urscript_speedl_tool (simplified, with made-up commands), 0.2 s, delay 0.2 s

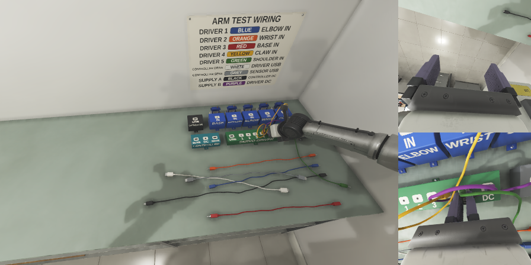R 354 594 460, -5 88 48, 99 0 10, 11. L -386 253 10, 0 100 0, 98 0 17, 94. Base. Head -10 52. Camera 1472, 0 79 62, 100 0 0

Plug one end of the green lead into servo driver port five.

right: speedl(in_tool([0.000, 0.000, 0.000, 0.00, -0.02, 0.00]), a=5)
right: rq_move(196)
left: speedl(in_tool([0.000, 0.000, 0.000, 0.00, 0.00, 0.00]), a=5)
left: rq_move(0)
set_base([0.000, 0.000, 0.00])
set_head([0.00, 0.00])
